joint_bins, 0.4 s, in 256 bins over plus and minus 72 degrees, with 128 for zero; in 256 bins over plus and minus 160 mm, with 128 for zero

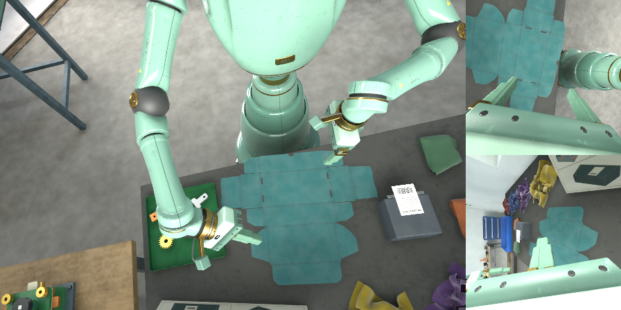R joints 57 30 -44 52 120 -74 11, 632 -197 202, 30 74 -60, 25 -67 -70, 0. L joints 59 23 -64 101 104 -112 5, 424 40 204, -4 -25 -97, -99 15 0, 100. Torso joints 410. Base. Camera 737 -169 941, -42 -5 -91, 18 97 -14

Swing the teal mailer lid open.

126 130 131 135 125 128 131 0 132 130 124 131 128 132 129 232 101 128 128 128
